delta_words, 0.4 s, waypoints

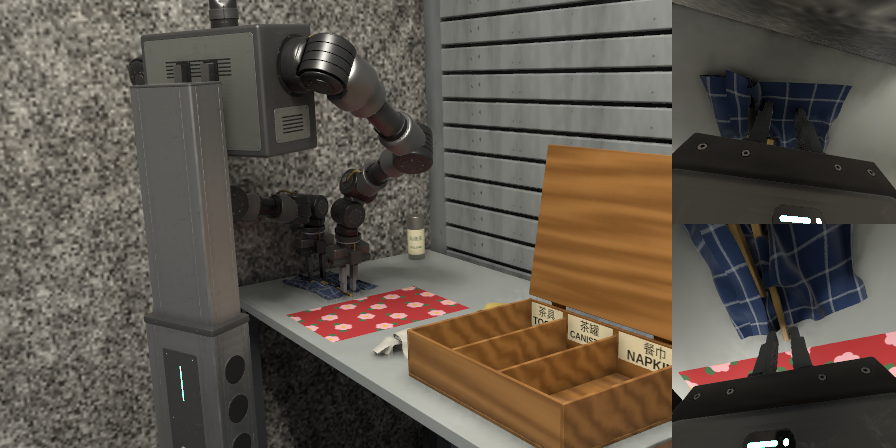R 0 610 2055, -5 100 8, 87 0 49, 18. L -92 626 2238, 0 100 0, 87 0 49, 30. Base. Camera 639, -1 21 98, 100 6 0

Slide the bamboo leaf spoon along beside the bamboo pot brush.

R left 20 up 21 away 18 tipaway 1 L down 2 tipaway 0 close 1 B500500500
